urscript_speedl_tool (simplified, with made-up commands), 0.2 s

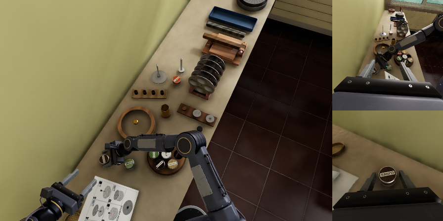R -385 1098 259, -77 61 -17, -21 0 98, 66. L -348 797 119, 37 54 75, 90 -1 -44, 71. Base. Camera 1138, -6 90 43, 100 6 0

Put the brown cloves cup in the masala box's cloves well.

right: speedl(in_tool([0.000, 0.000, 0.000, 0.00, 0.00, 0.00]), a=5)
right: rq_move(151)
left: speedl(in_tool([0.000, 0.000, 0.000, 0.00, 0.00, 0.00]), a=5)
left: rq_move(91)
set_base([0.000, 0.000, 0.00])
